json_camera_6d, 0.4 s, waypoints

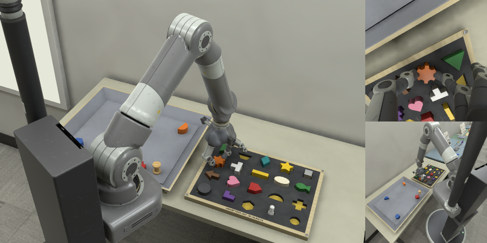R 139 145 1714, 0 76 65, 80 -39 45, 36, tips 0 -31 176, 30 110 168, 0 29 178, -30 111 168. Base. Camera 2042, 2 -77 -64
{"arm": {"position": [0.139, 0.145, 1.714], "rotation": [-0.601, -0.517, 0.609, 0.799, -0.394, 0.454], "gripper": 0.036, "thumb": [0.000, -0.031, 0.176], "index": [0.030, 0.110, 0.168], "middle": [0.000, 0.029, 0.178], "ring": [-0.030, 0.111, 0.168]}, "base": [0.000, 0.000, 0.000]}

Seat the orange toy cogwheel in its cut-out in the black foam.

{"arm": {"position": [0.140, 0.145, 1.715], "rotation": [-0.591, -0.522, 0.615, 0.807, -0.391, 0.443], "gripper": 0.041, "thumb": [0.000, -0.034, 0.175], "index": [0.030, 0.110, 0.168], "middle": [0.000, 0.032, 0.178], "ring": [-0.030, 0.110, 0.168]}, "base": [0.000, 0.000, 0.000]}
